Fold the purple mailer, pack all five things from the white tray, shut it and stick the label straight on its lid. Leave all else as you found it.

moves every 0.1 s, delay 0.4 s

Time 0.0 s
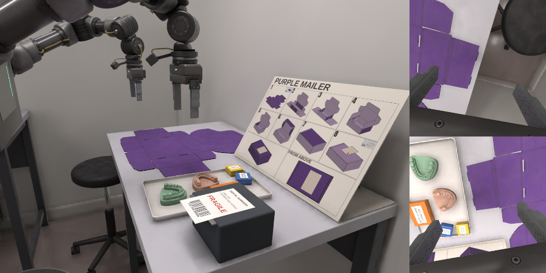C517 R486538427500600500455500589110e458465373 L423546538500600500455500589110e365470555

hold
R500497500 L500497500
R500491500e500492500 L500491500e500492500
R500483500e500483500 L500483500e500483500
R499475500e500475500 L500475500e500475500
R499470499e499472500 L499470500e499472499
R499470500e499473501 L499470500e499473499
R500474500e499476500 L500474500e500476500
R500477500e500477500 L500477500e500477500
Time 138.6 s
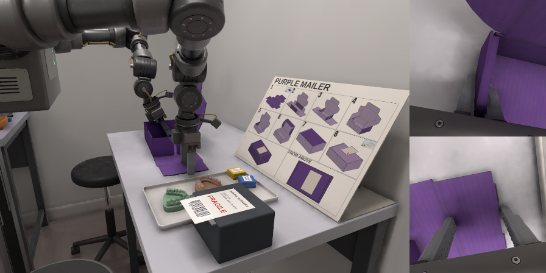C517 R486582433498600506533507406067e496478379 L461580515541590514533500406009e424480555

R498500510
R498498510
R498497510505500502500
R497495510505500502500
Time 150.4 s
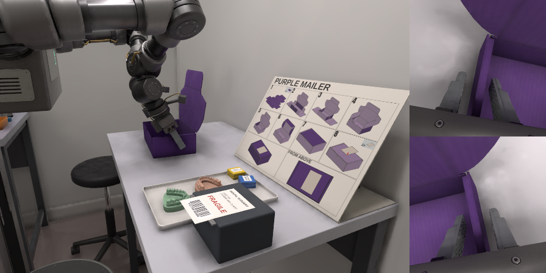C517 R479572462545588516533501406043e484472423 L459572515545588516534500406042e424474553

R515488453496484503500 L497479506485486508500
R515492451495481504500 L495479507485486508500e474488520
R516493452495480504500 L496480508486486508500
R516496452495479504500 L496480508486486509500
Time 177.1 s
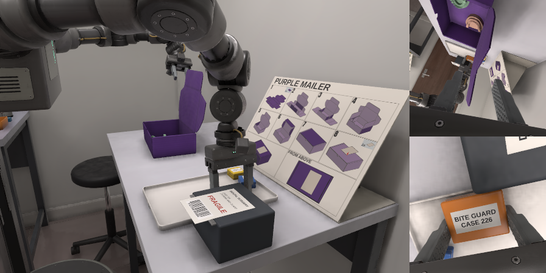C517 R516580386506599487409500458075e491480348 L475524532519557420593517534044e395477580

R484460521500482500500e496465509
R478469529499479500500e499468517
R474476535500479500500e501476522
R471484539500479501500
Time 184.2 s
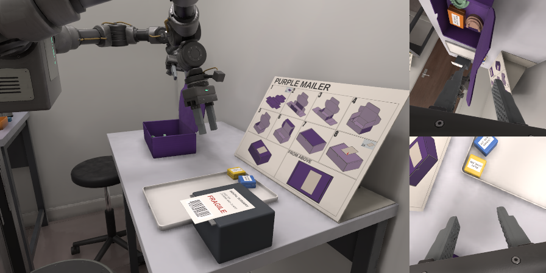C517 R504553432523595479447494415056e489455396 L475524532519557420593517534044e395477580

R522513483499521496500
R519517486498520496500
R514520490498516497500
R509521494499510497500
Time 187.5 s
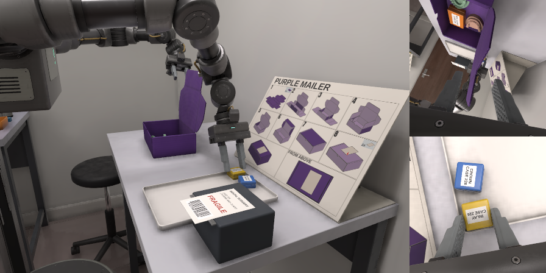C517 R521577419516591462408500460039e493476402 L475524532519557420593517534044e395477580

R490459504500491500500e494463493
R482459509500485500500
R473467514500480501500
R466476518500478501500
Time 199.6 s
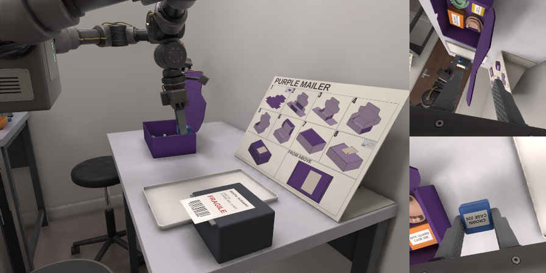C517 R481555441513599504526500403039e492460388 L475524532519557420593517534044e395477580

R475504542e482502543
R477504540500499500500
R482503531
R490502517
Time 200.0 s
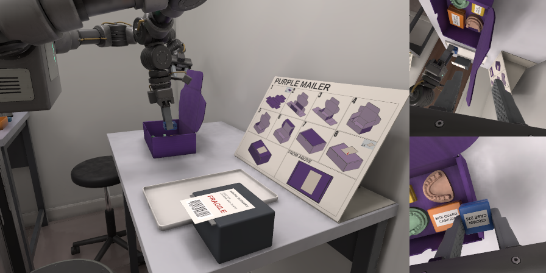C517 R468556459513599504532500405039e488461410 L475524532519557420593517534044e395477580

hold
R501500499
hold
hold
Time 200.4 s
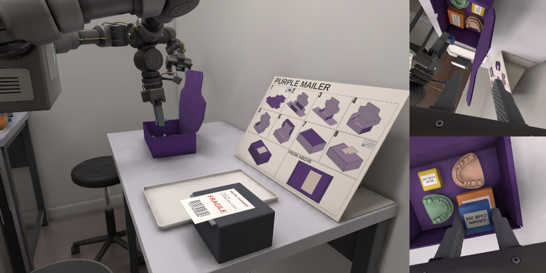C517 R460558474513599504534500406039e480463425 L475524532519557420593517534044e395477580

hold
hold
R500499500
hold
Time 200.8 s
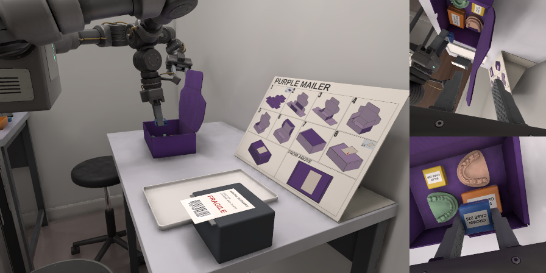C517 R459558475513599505534500406039e480463426 L475524532519557420593517534044e395477580

hold
hold
R499513500
R499525500
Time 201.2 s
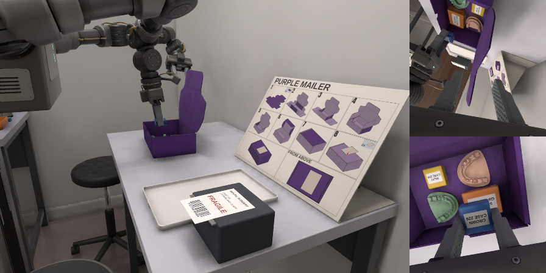C517 R459558475513599505534500406039e480463427 L475524532519557420593517534044e395477580

R499534500
R500533500
R500526499
R499517499
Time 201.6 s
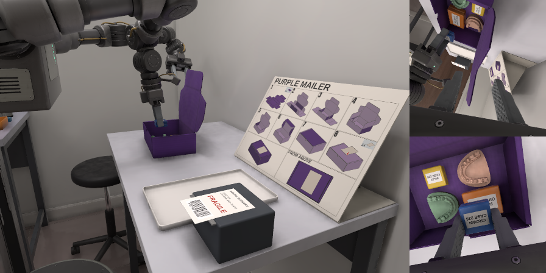C517 R459560475513599505534500406039e480464427 L475524532519557420593516534044e395477580

R499509500
R499506500500500500514
R500503500500500500507
hold
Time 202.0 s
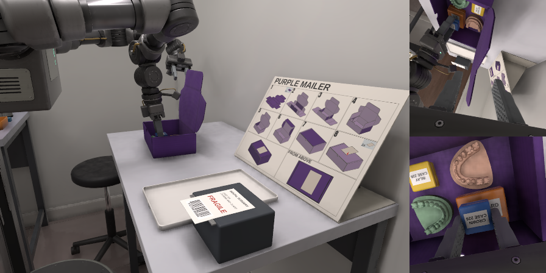C517 R459572475513599505534500406039e481473429 L475524532519557420593517534044e395477580

hold
hold
R500500500
hold
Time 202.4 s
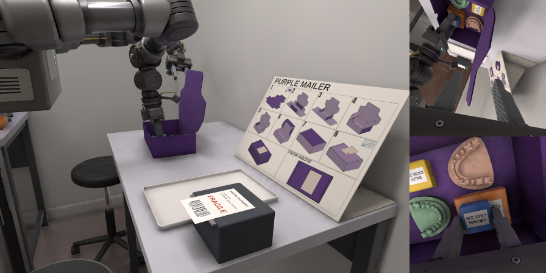C517 R459574476513599505534500406047e481476430 L475524532519557420593517534044e395477580

hold
R500498500
R500486500
R500473499500500500504
R501466498
R502468496
R504471493e501474488
R507473489e503475484
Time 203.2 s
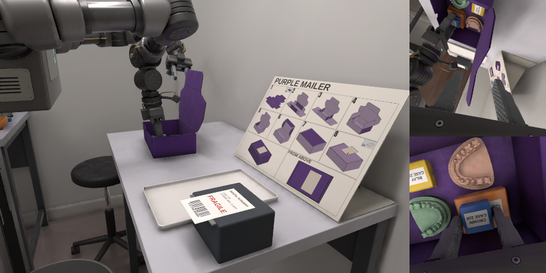C517 R459573476513599505534500406046e481475429 L475524532519557420593517534044e395477580

R510476485e504474480
R512479481500501501500e506478476
R513484478501504503500e510484469
R515487476502507506500
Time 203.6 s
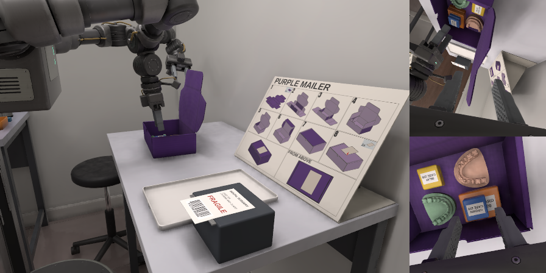C517 R459561474513599505534500406050e481465426 L475524532519557420593517534044e395477580

R516491475503511510500
R517492474503514512500
R516495473503516513500
R516496474504517513500
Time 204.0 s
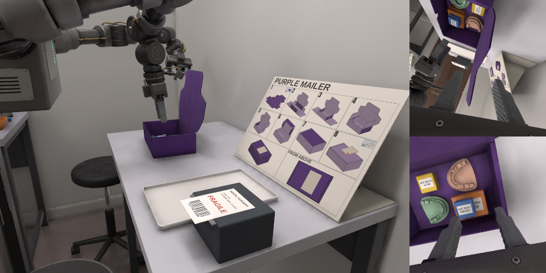C517 R464552468512599505533501405050e483457417 L475524532519557420593516534044e395477580

R516498475504517513500
R517498475504517513500
R518498475504516514500
R519498476504516514500
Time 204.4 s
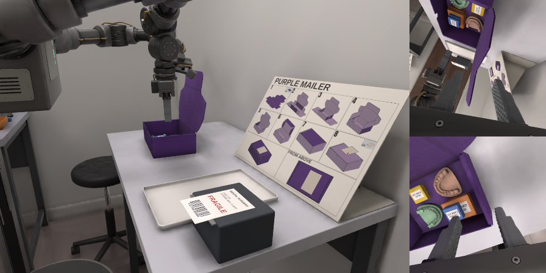C517 R470549458499600508516508402050e490458398 L475524532519557420593517534044e395477580

R521498477504516513500e500511456
R522498479504516513500 L500501498500500500491
R525497482504516513500 L503509487
R526498485504516513500 L506518474
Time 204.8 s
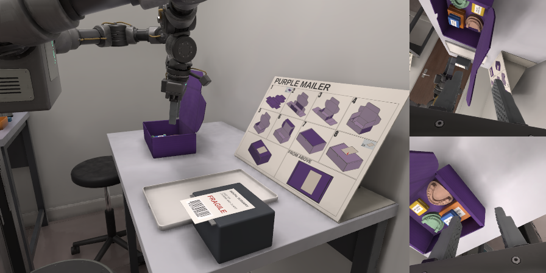C517 R476548449485598516491515401050e494463379 L475524532519557420593517534044e395477580

R528498489504517513500 L509524465
R529498493504517513500 L509525464500500500489
R530497498504516513500 L508523467e511516493
R530497503504516513500 L506520472500500500489
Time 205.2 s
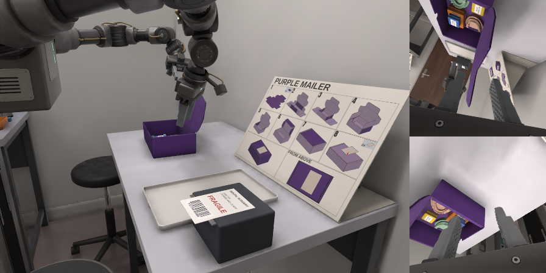C517 R484547440472593526468516407050e493468363 L475525530519557420593516534035e395478580

R529498507504516513500 L504513481
R528499511503517513500 L502507490499500500487
R526499515504517513500 L501502497
R523499519504517513500
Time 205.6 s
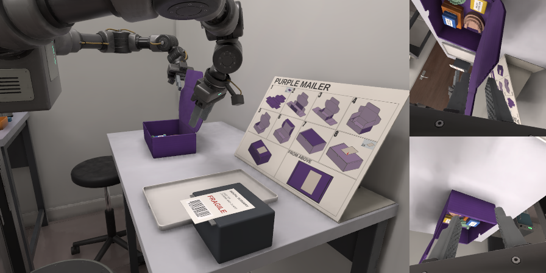C517 R495547437463585538446513417050e492473356 L478534517519557420593517534024e399486577

R519500523504516513500
R515500526504516513500
R509501529504517513500
R503501530504517513500
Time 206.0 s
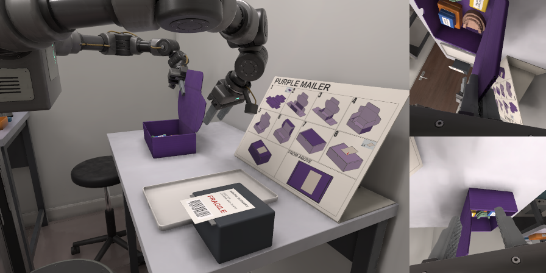C517 R506546441459576550428506431050e494478358 L480537512519557420593517534002e401488576

R498502530504517513500
R495502528504516512500
R495502518503511508500
hold
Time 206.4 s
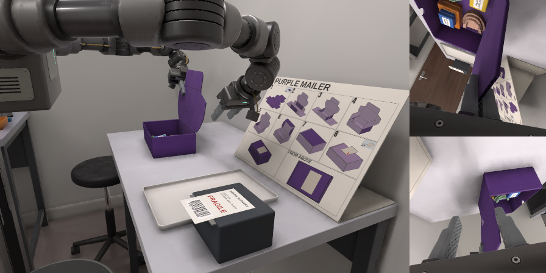C517 R512546450458566563415495448050e495486362 L480537512519557420593517534002e401488576

R500499501
hold
hold
R491499498501500499500
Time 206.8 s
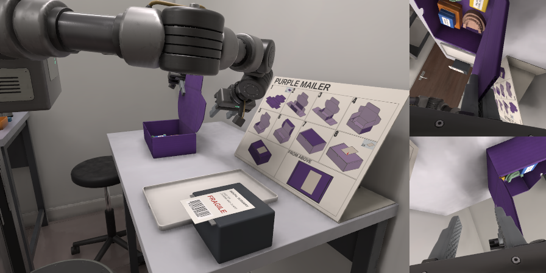C517 R511547461462557573408483465050e494496361 L480537512519557420593517534002e401488576

R483497496501500498500e496500482
R477496494501500498500
R476495494
R473496499
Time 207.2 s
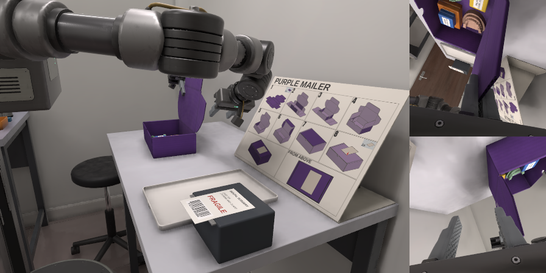C517 R511546461463556574407483466050e494496361 L480537512519557420593517534002e401488576

R472496505500499500500
R475497512 L501502500500498500500
R478497517
R482498521
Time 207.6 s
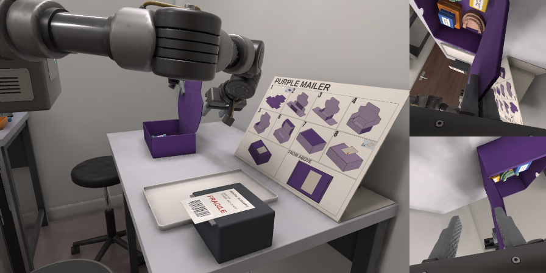C517 R504545459464556574407486466050e492497354 L479537512518557420593517533002e402488576

R486499522
R489500522
R491500523
R491500523
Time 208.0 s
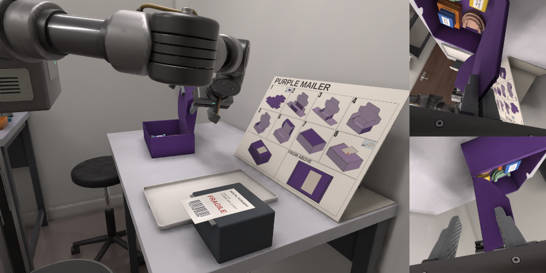C517 R494544462464557574407486465050e492498353 L479537512518557420593517533002e402488576

R492500522500500500460
R494500516501496500460
R498500509501493500460 L500501499500500500520
R503500504501494500463
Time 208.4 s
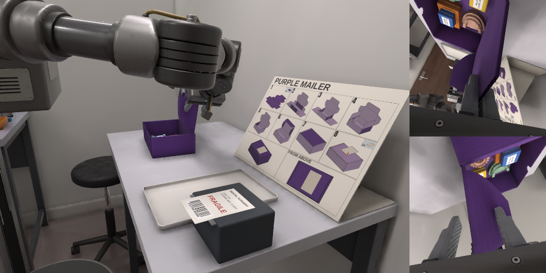C517 R490544470464557574407486465050e493500359 L479537512518557420593517533002e402488576

R503500503 L500501501500499500523
R504501503 L498496507500498498500
R506500502500499500500 L493488516500499497529
L491478530
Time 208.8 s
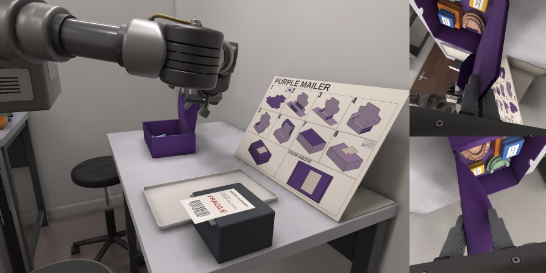C517 R488544476461556573409486461023e494500365 L479537512518557420593517533002e402488576

R503501500500500500500 L494472542
L506473550
L517482548
L524507536
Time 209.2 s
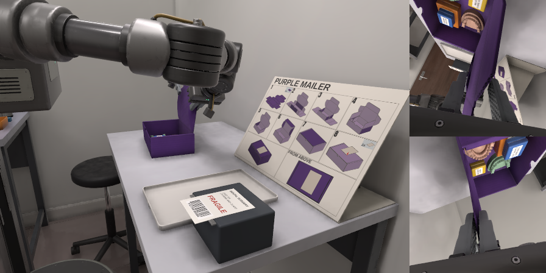C517 R489544477458556572410486458007e495500368 L478536514520557420593515534039e399488578

L522533523
L511554510
L498557502
L486539495501499500500
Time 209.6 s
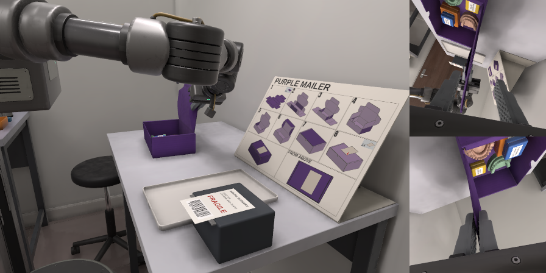C517 R490544477458556571410486458006e495499368 L479527532520556420593515534050e399479577

L479515491
L477498489
L476495488e472501518
L479496484
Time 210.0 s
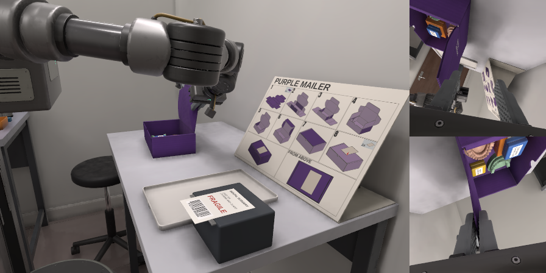C517 R490544477458556572410485459006e495499368 L484542537520556420593515533050e407485572

L483496479
L489497475
L494498474
L500498474
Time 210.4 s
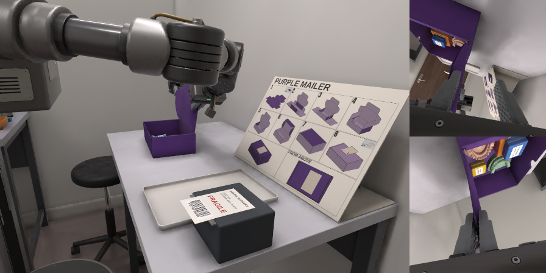C517 R490544477458556572410486458006e495500368 L476546534521557421593514535050e397489579

L504499475
L507499476
L508500477
L508500477
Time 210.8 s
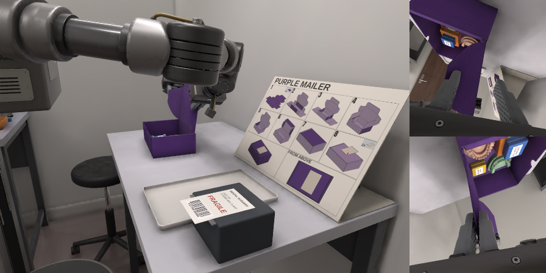C517 R490544477458556572410486458006e495500368 L471544525521557421593514535050e391491582

L508500478499501500460
L506500484499504500460
R500500501500500500515 L504500492499507499460
R499500500500500500514 L504500499499506499463
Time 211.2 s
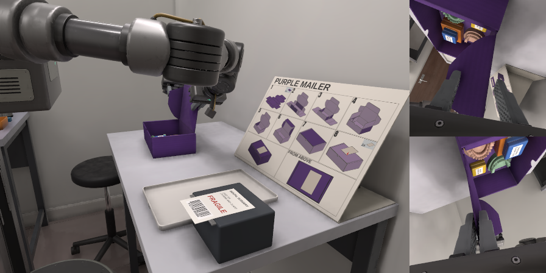C517 R490544477458556572410485458006e495500368 L473544516521557420593515534050e394493580

L505500500499504500500
R501500498 L506501501
R503499494 L506501502
R508494483e499491485
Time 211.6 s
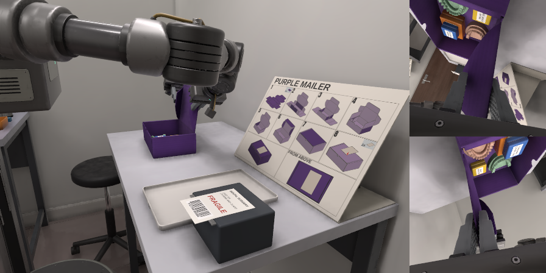C517 R490544477458556572410485458006e495500368 L475544510517556419594515530023e399493577

R513489473
R516484467
R516483470500500499480
R520478488496500496500
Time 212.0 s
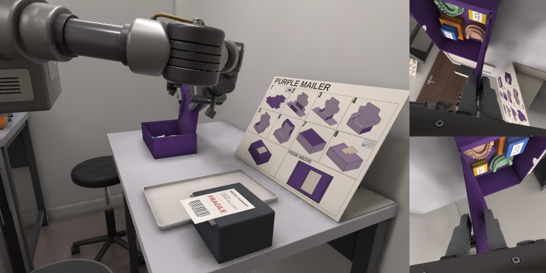C517 R490544476458556572410485458020e495500367 L477544511514556418595515527006e402492575

R523473509493501494500
R518470529490501492500
R509471538489501491500
R499471543489501491500
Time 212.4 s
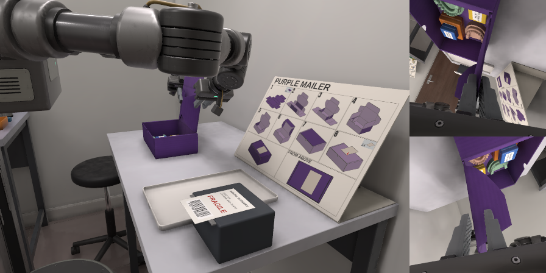C517 R495539465458556572410486459020e494495359 L477544511515556418595515527006e402492575

R493473543489502491500
R488476543489502491500
R485478543490502490500
R482479543490501490500e483461557
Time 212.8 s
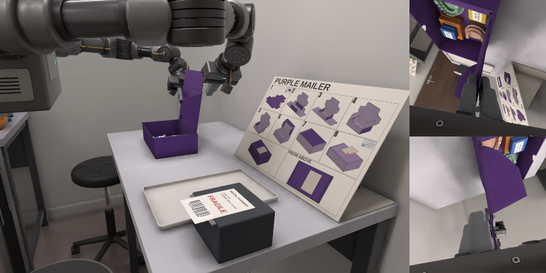C517 R502529472465567566409490461000e496482370 L477544511515556418595515527006e403492575

R481481540490501491500
R487487526493501494500
R494495512
hold
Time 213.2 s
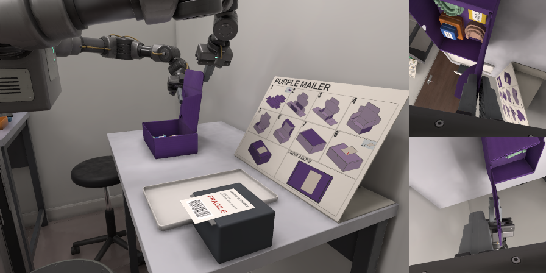C517 R499519489474579556407495464000e494469391 L477544511515556418595515527006e403492575

hold
hold
hold
R488499496500499500500 L497500499502499496500
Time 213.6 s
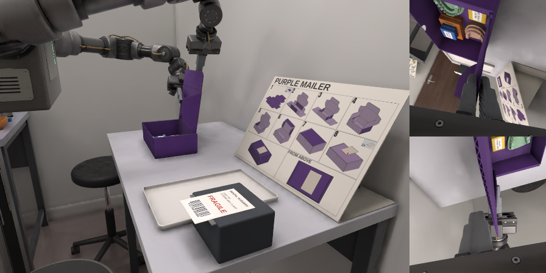C517 R493514500482586548406500465000e488459406 L477544511515556418595515527006e403492575

R477499492500498500500 L495500498503497493500
R468499488 L495500498503497493500
R466501488500498500500
R464508486 L497500499502500496500
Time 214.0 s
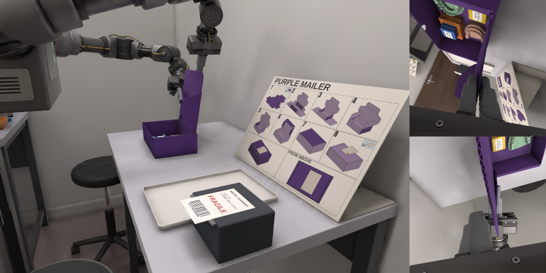C517 R494514499482586548406500465000e488459406 L477544511514556418595515527006e403492575

R462518485 L496500498503499493500
R464528486 L495501498503499491500e487500509
R469535488 L495501498503499491500
R472537489e506521494 L494501498504500490500
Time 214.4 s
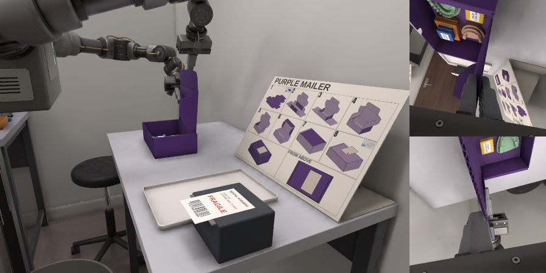C517 R484514496482586548407501464000e490460401 L476544510521557420595507530006e398493578

R473536489 L492501497505500488500
R477533490 L492502497505500488500
R483528492 L492502497504499489500
R491520495 L494501498503499490500
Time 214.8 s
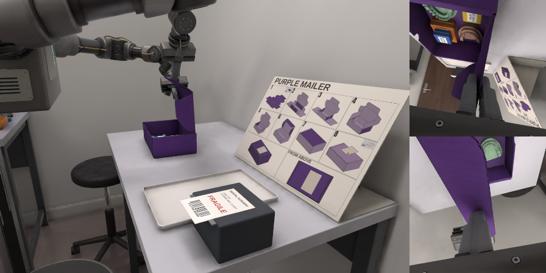C517 R470521491481585548407501463000e492467396 L473544509527558423595495530006e393493581

R496512498 L494501498503499491500
R496512498499500500500 L494502498503499491500
R493515497500500499500 L493502497504500490500
R494513497 L492503497504500489500
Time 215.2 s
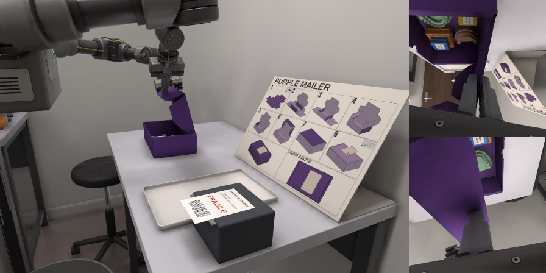C517 R462533487481585549407501463000e494473395 L470545508536558427593477528006e387495584

R497509498500500499500 L493503497504500490500
R496511497500500498500 L494503497504500490500
R493515496501500496500 L493504497504501490500
R494513497 L493505496504501490500
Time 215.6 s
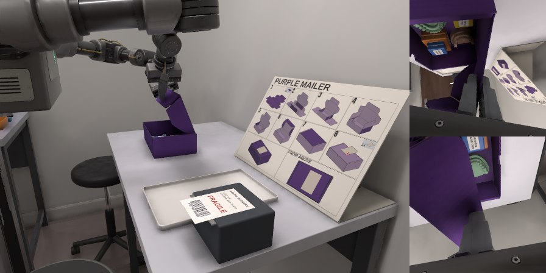C517 R459537486481585549407501463000e494476395 L468546507545556430589463527006e382497586

R497510498500500498500 L493504497503501490500
R497512498500500497500 L494504497503501490500
R494516497501500494500 L493505497504501490500
R494514498 L492505496504501490500
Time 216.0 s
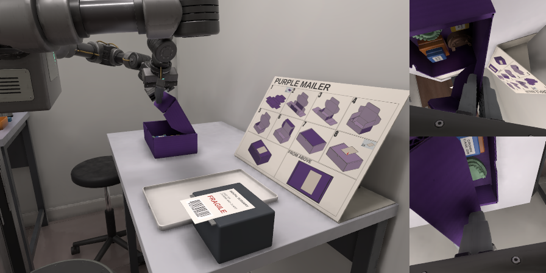C517 R457541485483585550407504462000e494479396 L466547506553553434583450525006e377500587

R497510499501500497500 L493505496504501490500
R497512499501501497500 L494505496504501490500
R495516498502501495500 L494506496504501490500
R496514498502500495500 L494506496504501490500
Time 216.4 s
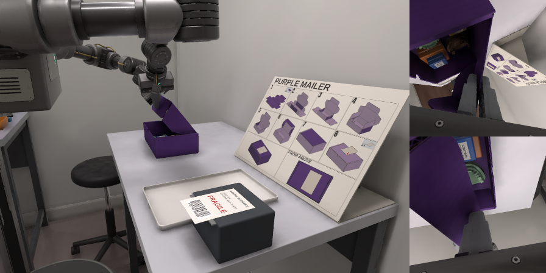C517 R454545484487585551408508462000e494481397 L463549506560549436575437522006e373504588

R498509499 L494506496504501489500
R498511499501500496500 L494508496505501486500
R496516498502501494500 L493511495506502483500e487519497
R495519498503501493500 L492513495507502483500
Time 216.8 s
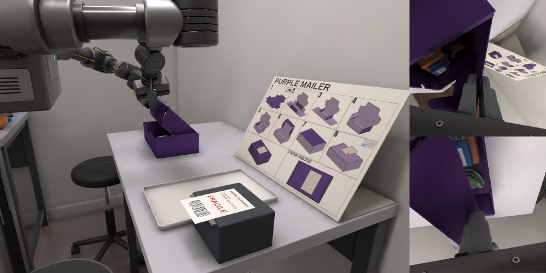C517 R452549483491585552408513463000e494484398 L461551505566544439566427518006e369508588

R495518499503500494500 L492513496507501484500
R496516499502500494500 L493512497506501486500
R495512498502500494500 L495510497505501489500
R492503497e497497511 L497507498504502494500
